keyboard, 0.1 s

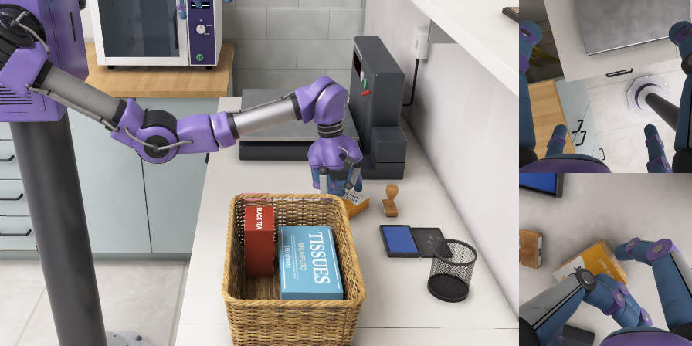R 204 732 1193, 18 97 -13, -82 22 53, 0, tips 0 35 116, 30 0 179, 0 -5 140, -100 0 179. L -148 373 1821, 36 93 -7, 49 -26 -83, 195, tips 0 110 179, 110 0 179, 0 -110 179, -110 0 179. Camera 765, 0 48 88, 100 0 0

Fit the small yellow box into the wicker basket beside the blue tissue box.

-
